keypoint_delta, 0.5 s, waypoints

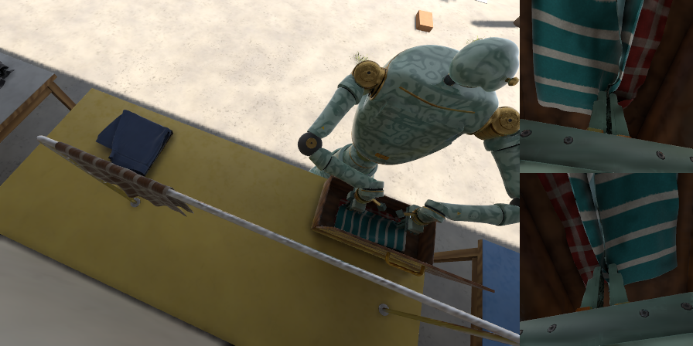R 477 1021 288, -1 100 -6, -36 -6 -93, 9. L 698 1022 204, -2 100 -7, 36 7 93, 3. Base. Camera 1073, 6 92 40, 100 -6 0

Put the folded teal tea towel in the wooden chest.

R500504502499500498502501507 L501504501499500500503502508
